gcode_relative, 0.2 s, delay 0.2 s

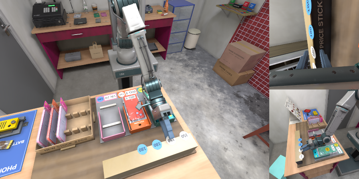R 722 25 92, 91 2 -40, -40 -1 -92, 32. Base. Camera 899 -163 595, -67 18 -73, 26 96 -1

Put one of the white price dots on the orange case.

G91 G1 X0.0 Y0.0 Z0.0 A0.0 B0.0 C0.0 S0.0
